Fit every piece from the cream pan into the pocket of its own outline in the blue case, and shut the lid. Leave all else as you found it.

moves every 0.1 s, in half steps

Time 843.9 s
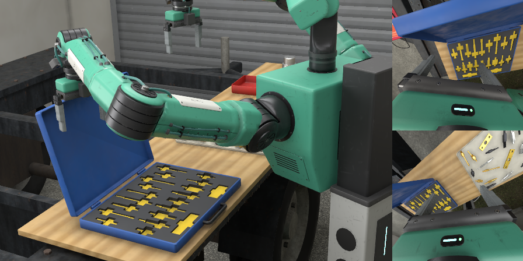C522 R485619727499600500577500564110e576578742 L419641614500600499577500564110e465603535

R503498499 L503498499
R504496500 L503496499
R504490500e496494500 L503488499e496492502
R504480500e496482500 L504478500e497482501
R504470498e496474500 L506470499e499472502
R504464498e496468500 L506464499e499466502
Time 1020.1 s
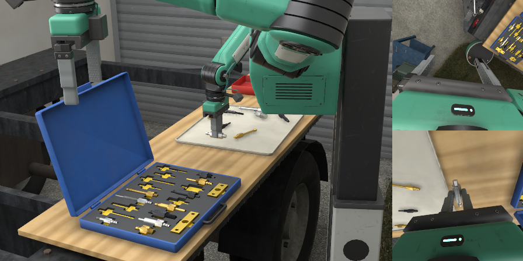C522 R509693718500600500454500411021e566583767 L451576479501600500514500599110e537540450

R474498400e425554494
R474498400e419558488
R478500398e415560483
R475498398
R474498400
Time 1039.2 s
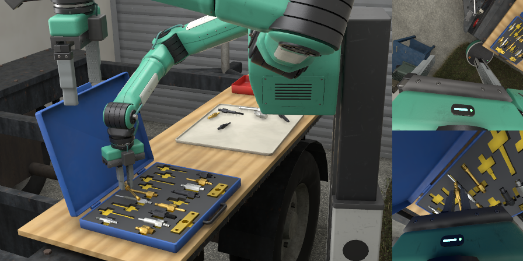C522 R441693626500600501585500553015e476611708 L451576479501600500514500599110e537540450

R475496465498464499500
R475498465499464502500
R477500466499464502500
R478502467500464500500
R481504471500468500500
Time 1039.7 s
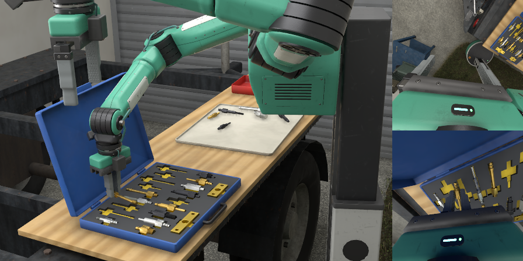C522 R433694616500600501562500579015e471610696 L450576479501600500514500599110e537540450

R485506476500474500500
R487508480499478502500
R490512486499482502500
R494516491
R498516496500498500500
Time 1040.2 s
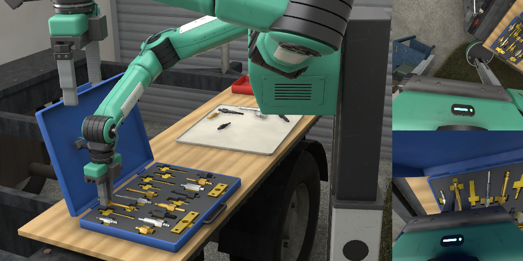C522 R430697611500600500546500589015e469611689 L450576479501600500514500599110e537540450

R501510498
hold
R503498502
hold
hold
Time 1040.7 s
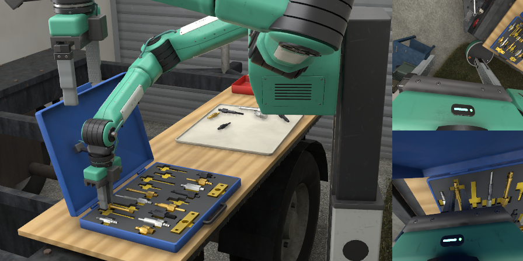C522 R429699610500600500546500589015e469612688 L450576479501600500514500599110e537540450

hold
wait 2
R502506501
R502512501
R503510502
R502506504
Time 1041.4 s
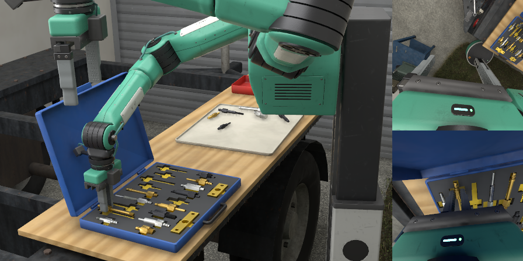C522 R429701610500600500546500589015e470613688 L450576479501600500514500599110e537540450

R501504503
R502502501
R504502500
R503502502
hold
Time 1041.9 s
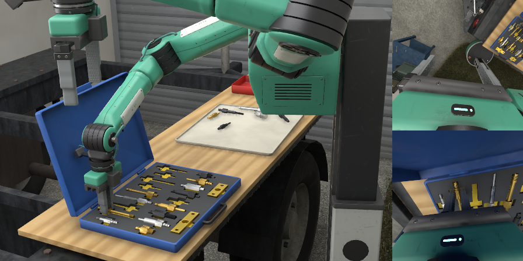C522 R429702610500600500546500589015e470614687 L450576479501600500514500599110e537540450

hold
R502498501498500499510
R502498501498500499505
hold
hold
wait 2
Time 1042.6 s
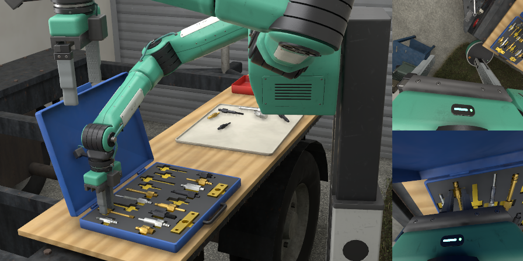C522 R429702610500600500546500589020e470614688 L450576479501600500514500599110e537540450

R505484503
R507466507500500500510
R514454519499502502500
R526452533501506503500
R544466557502508501500
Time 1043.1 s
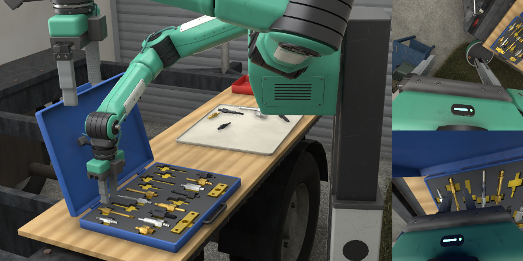C522 R432694614499600500548501588030e470609695 L450576479501600500514500599110e537540450

R559482574500508500500
R569494585500510500500
R568498587500510500500
R569500585501510498500
R571500586501510498500
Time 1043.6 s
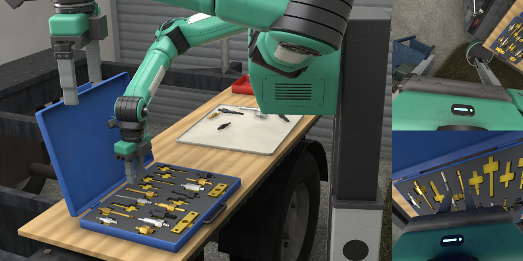C522 R447692634498600500555501584030e480606719 L451576479501600500514500599110e537540450

R570500588500510500500
R570498588500510500500
R570498588501510498500
R570500588501510498500e569480571
R569500585500510500500e574476569
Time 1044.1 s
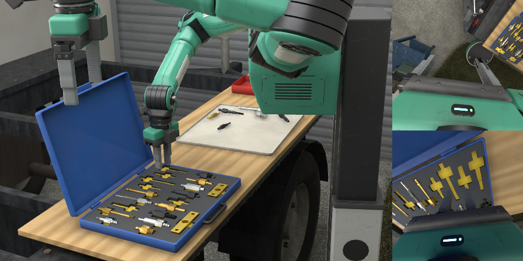C522 R468692661499600501564500577030e498603741 L451576479501600500514500599110e537540450

R568498587502510501500
R568498587502510501500
R571500589500512500500
R571500586500510500500
R569498585500510500500
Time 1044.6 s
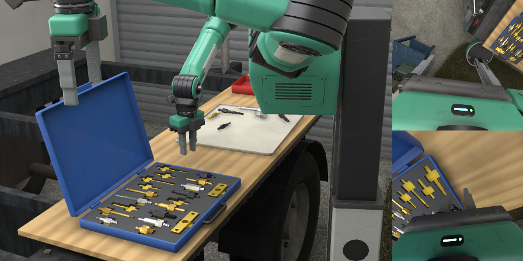C522 R487692685498600501571501570030e525596759 L451576479501600500514500599110e537540450

R568498587503510499500
R568500587503510499500
R569500585500510500500
R568500587500510500500
R570500588502510501500
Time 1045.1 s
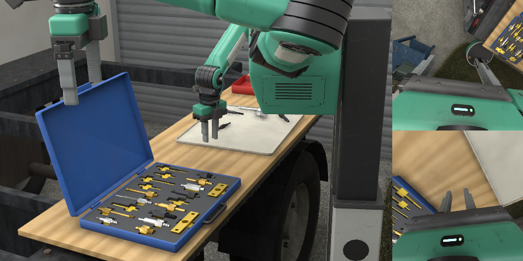C522 R505692709498600502578500563030e556585767 L451576479501600500514500599110e537540450

R571498586502510501500
R571498586500510500500
R569500585500510500500
R566500586502512501500e586462484
R569500585503512499500
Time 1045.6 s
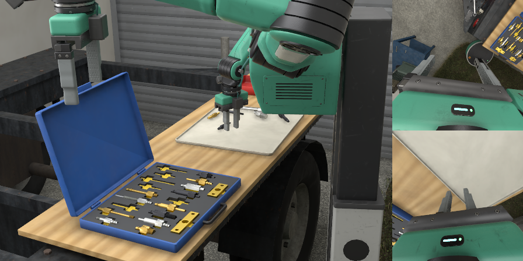C522 R522692731498600503583500556030e583572765 L451576479501600500514500599110e537540450

R566498586500510500500
R570498588500510500500
R569500585502510501500e553468477
R569500585502510501500e545470479
R567498584500510500500e534474481
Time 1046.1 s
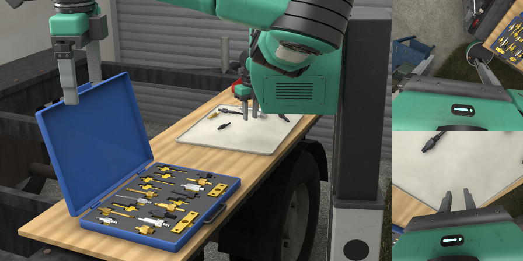C522 R541692754497600504588501547030e599562759 L451576479501600500514500599110e536540450

R570498588501510498500e527476484
R568498587503510499500e520482487
R571498586502510501500e516486489
R570500583500510500500e515494491
R567500584500510500500e514502493
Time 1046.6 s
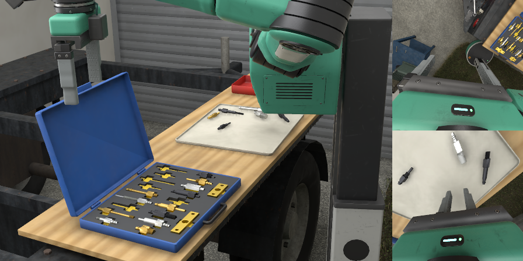C522 R561692781498600504593500538030e605558755 L451576479501600500514500599110e536540450

R559500574502508501500e513510494
R553500565503508499500e513510494
R542506553503506499500e508518498
R533514541500504500500
R523518524500504500500
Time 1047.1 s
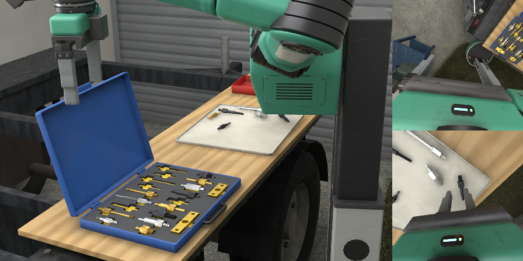C522 R574693797498600505595500532030e608562754 L451575479501600500514500599110e536540450

R511518512
R504510505
hold
hold
hold
hold
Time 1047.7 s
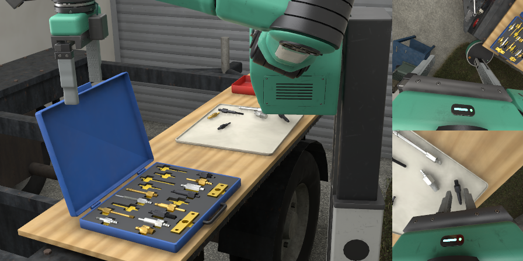C522 R576696800498600505595500530030e607564755 L451575479501600500514500599110e536540450

R501500498
R500500496
R500500496
hold
hold
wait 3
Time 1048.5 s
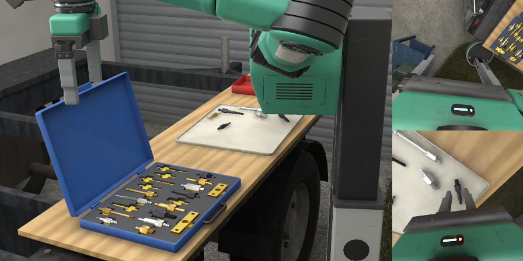C522 R576696799498600505595500530030e607564755 L451575479501600500514500599110e536540450

R501516498
R502532497
R502538497
R501534498
R503526499
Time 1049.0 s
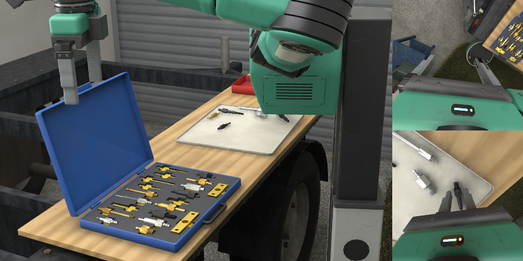C522 R576704799498600505595500530030e602569758 L451575479501600500514500599110e536540450

R503518499
hold
hold
R501498498
hold
R501500498500500500470
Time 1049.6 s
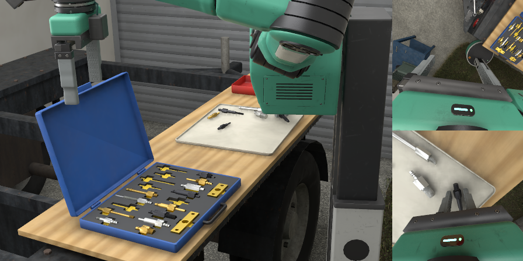C522 R576707799498600505595500530030e600570759 L451575479501600500514500599110e536540450

hold
hold
hold
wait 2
R501484498
R501466498500502500500
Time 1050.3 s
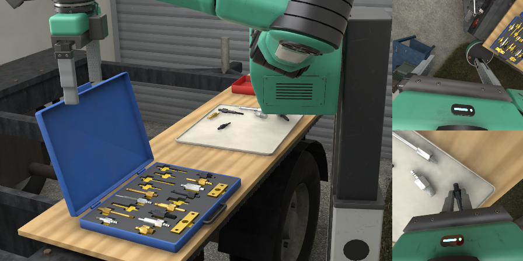C522 R576705799498600505595500530018e601569758 L451575479501600500514500599110e536540450

R497450493500508500500
R492442483500514500500e528462482
R474450459500522500500e512458489
R457464434500528500500e495460497
R445482419500530500500e481468504
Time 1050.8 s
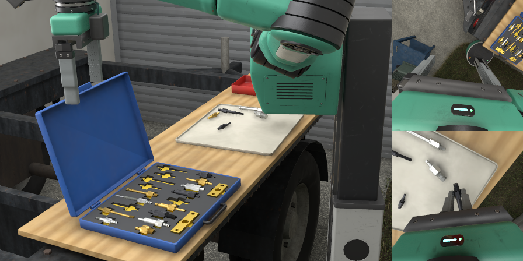C522 R569693788500600506599500512018e605558755 L451575479501600500514500599110e536540450

R438494415499530502500e481486507
R438500412497532501500e486502507
R441500414498532499500e487510509
R441500414500532500500e486516510
R439498413499532502500e486522510
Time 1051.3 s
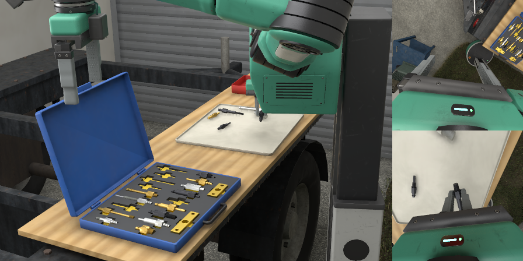C522 R553693766501600505599500485018e600559758 L451575479501600500514500599110e536540450

R441498414497532501500e484530511
R439500413499532502500
R439500413500532500500
R442498413498532499500
R441498414499532502500
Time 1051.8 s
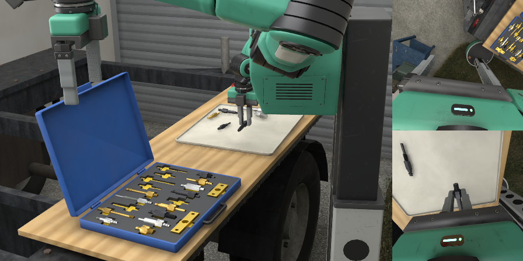C522 R534693740502600504589500454018e591568762 L451576479501600500514500599110e536540450

R441498414499532502500
R441498414499532502500
R441500414499530502500
R439500413499530502500
R439498413500532500500
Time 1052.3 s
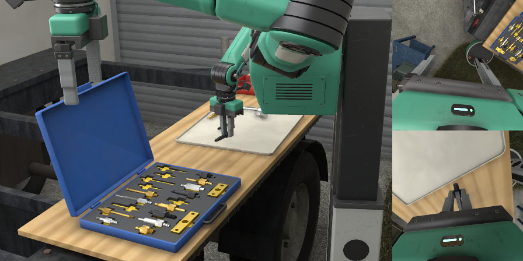C522 R518693718502600502573500432018e569579767 L451576479501600500514500599110e536540450

R441498414498532499500e392540502
R441498414499532502500
R438498415499532502500
R441500414499532502500
R441500414500532500500
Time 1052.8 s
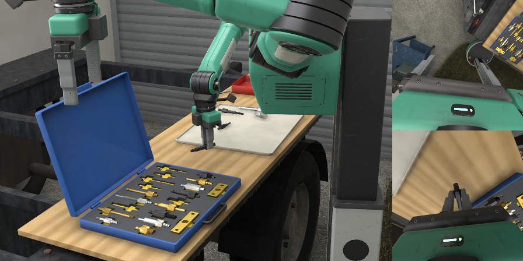C522 R500693692502600501547500412018e539592764 L450576479501600500514500599110e537540450

R441498414500530500500e395544460
R439498413499530502500e396538454
R440498416499532502500
R442498417501532503500
R443498415501530503500
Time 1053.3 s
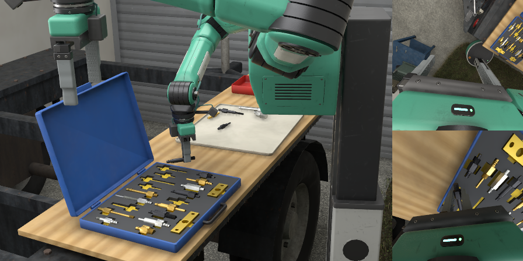C522 R482693668502600501518500402018e513603751 L450576479501600500514500599110e537540450

R440498416499530502500e421534435
R440498416499532502500e425528432
R440498416499530502500
R442500417499530502500
R440498416501532503500
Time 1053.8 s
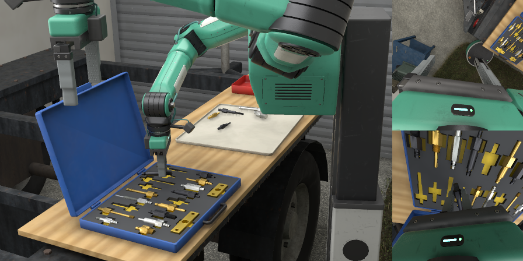C522 R465693644501600500488500401018e493613732 L450576479501600500514500599110e537540450

R442498417501530503500
R442498417499530502500e449520417
R444498421499530502500
R450498430501526503500
R458502440501522503500
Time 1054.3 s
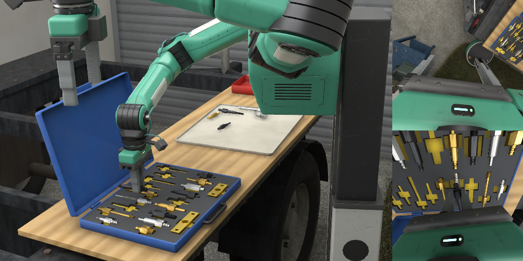C522 R449693622500600500462500408018e480619709 L450576479501600500514500599110e537540450

R465508454499518502500
R475516465499514502500
R485520479
R494518491
R500510500500500500500
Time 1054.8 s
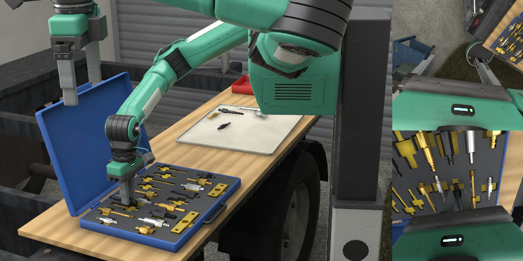C522 R444698614500600500454500411018e478623699 L450576479501600500514500599110e537540450

hold
R503498502
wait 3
R502496504
hold
hold
R503498502
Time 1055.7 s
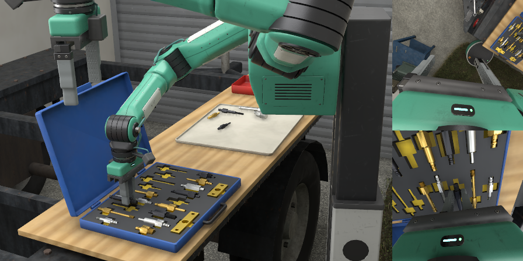C522 R444698615500600500454500411018e478623699 L450576479501600500514500599110e537540450

hold
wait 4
R504506500
R508512498
R507510500
R503506502
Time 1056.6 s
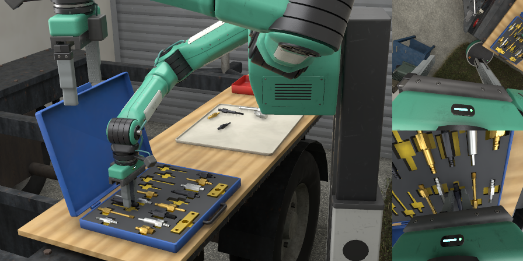C522 R445700614500600500454500411018e478624699 L450576479501600500514500599110e537540450

R502506501
R502506501
R503504502
R503502502
hold
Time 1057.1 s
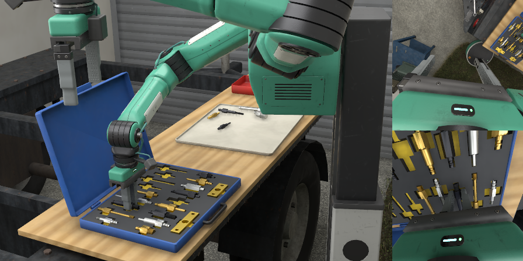C522 R445702615500600500454500411018e479625698 L450576479501600500514500599110e537540450

R502500501
hold
hold
R503498502500500500510
R503498502500500500504
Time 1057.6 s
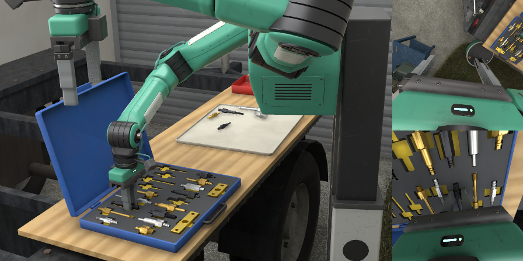C522 R445702614500600500454500411025e479625698 L450576479501600500514500599110e537540450

hold
hold
hold
hold
R502482504
R503466507500502500504
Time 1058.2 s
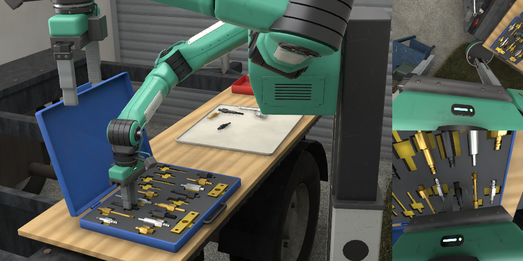C522 R445701615500600500454500411022e479624699 L450576479501600500514500599110e537540450

R509456520500510500500
R519454536500518500500
R531464563499524502500
R540484585500526500500e536488580
R545494596498528499500e547488585
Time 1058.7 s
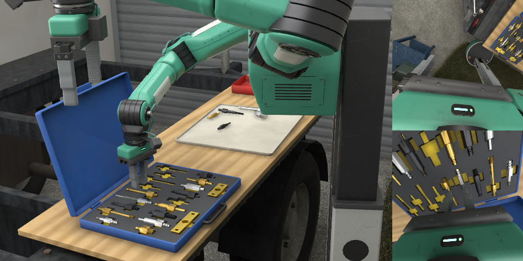C522 R452692631500600500437500422026e484620714 L451576479501600500514500599110e537540450

R544498598498530499500
R546500599501530498500
R549500598501530498500
R547498597500530500500
R546500601500530500500e575476575
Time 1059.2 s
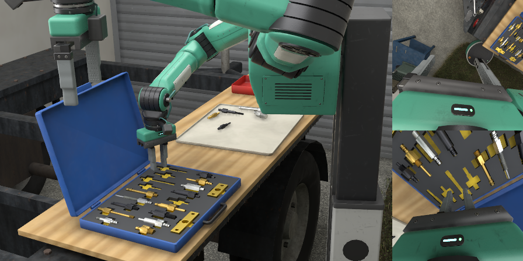C522 R464692658500600499417499444026e503617737 L450576479501600500514500599110e537540450

R546500601500530500500e576468570
R547498600500530500500
R547498600501530498500
R547500600501532498500
R544500598500530500500
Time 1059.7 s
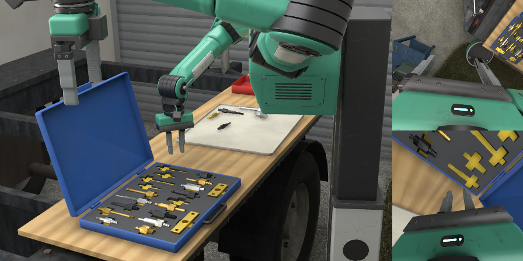C522 R476692683500600499405500468026e526608756 L451576479501600500514500599110e537540450

R546500599500530500500
R546498599500530500500e580446535
R546498599501530498500
R545500596501530498500
R547500597502530501500
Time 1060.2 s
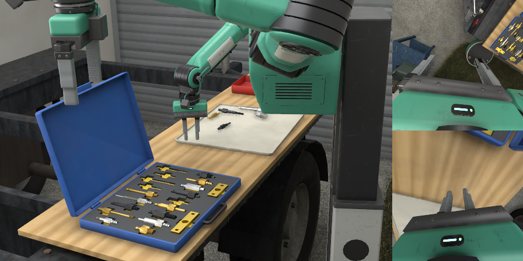C522 R488692710500600500400500497026e550594765 L451576479501600500514500599110e537540450

R546498599502530501500
R546498599500530500500
R547500597500530500500
R545500596500530500500
R546500599500530500500
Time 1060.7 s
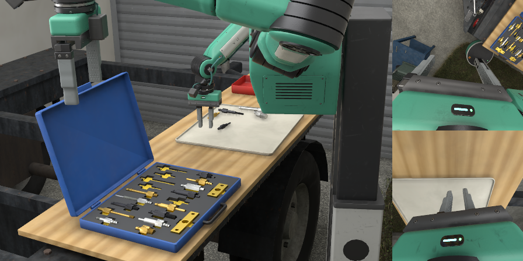C522 R501692740500600500404500528026e568580767 L451576479501600500514500599110e537540450

R546498599501530498500
R547498597501530498500
R545498596500528500500
R542500586500526500500
R536502573502524501500
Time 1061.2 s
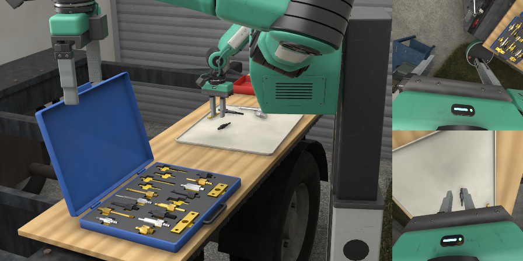C522 R513692766500600500415500553026e577571766 L451575479501600500514500599110e536540450

R527508558502518501500
R521514545501514498500
R515518529501512498500
R509518513500508500500
R503512502
